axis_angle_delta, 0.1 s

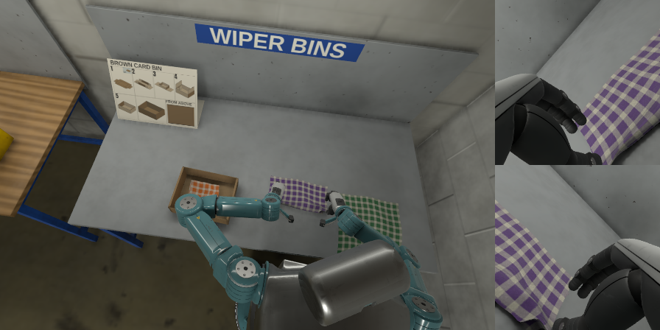R 449 -61 906, 9 1 -100, 99 10 10, 37, tips 15 21 124, 21 73 126, 4 73 126. L 439 166 905, 10 -1 -100, -99 10 -10, 37, tips 15 -21 125, 21 -73 126, 4 -73 125. Base. Camera 29 257 1978, 44 5 -90, 21 -98 5

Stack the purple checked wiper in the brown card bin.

right position: 1.3 0.3 0.0; rotation: -0.01 0.08 1.00 8.5; gripper: 3.8; thumb: 0.0 0.0 0.0; index: 0.0 0.0 0.0; middle: 0.0 0.0 0.0
left position: 0.0 -0.5 0.1; rotation: 0.04 0.05 -1.00 8.0; gripper: 3.7; thumb: 0.0 0.0 0.0; index: 0.0 0.0 0.0; middle: 0.0 0.0 0.0
base: 0.0 0.0 0.0
